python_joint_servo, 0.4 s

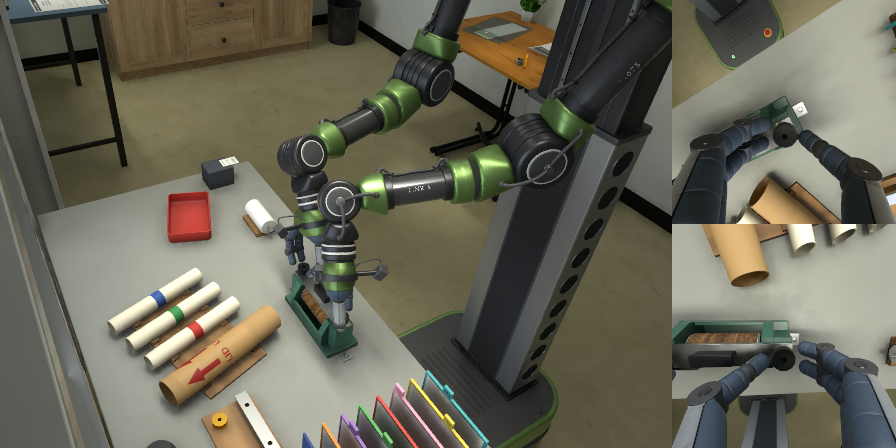R joints -11 14 72 35 -78 89, 557 -78 99, 11 -7 -99, 9 -99 8, 31, tips 0 -25 145, 12 23 146, -12 23 147. L joints -24 22 59 -36 -81 -98, 561 73 97, -13 -1 -99, 57 82 -8, 31, tips 0 25 145, 12 -23 146, -12 -23 146. Torso joints 825. Base. Camera 1007 665 921, -44 -63 -63, -85 53 7
right.servo_j([-0.195, 0.241, 1.252, 0.616, -1.365, 1.548])
right.gripper.move(0.031)
right.move_thumb(0.000, -0.025, 0.145)
right.move_index(0.012, 0.023, 0.146)
right.move_middle(-0.012, 0.023, 0.147)
left.servo_j([-0.411, 0.389, 1.029, -0.631, -1.414, -1.707])
left.gripper.move(0.031)
left.move_thumb(0.000, 0.025, 0.145)
left.move_index(0.012, -0.023, 0.146)
left.move_middle(-0.012, -0.023, 0.146)
torso.move(0.825)
base.move(0.000, 0.000, 0.000)

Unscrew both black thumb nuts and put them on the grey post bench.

right.servo_j([-0.279, 0.162, 1.355, 0.295, -0.938, 2.452])
right.move_middle(-0.012, 0.023, 0.146)
left.servo_j([-0.394, 0.234, 1.252, -0.447, -1.000, -2.504])
left.move_index(0.012, -0.023, 0.147)
